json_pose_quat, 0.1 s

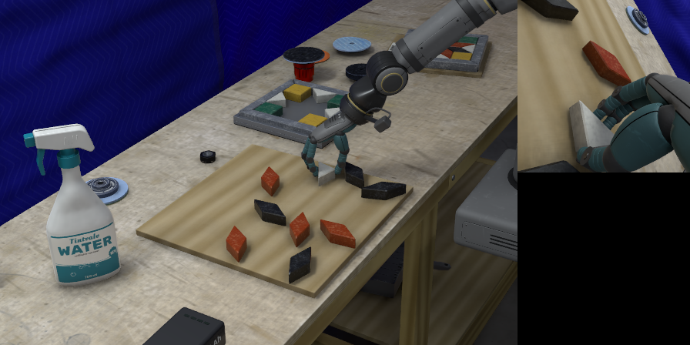R 403 264 33, 0 0 -100, 87 50 1, 27, tips 13 20 104, 20 60 106, 5 60 105. Base. Camera -273 1466 802, 50 -72 -49, -83 -55 -4
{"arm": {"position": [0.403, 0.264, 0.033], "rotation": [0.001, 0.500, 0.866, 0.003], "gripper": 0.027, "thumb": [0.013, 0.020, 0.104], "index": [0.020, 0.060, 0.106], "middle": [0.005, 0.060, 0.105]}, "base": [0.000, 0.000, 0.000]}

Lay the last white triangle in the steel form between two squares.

{"arm": {"gripper": 0.012, "thumb": [0.014, 0.031, 0.102], "index": [0.019, 0.052, 0.104], "middle": [0.005, 0.053, 0.103]}}
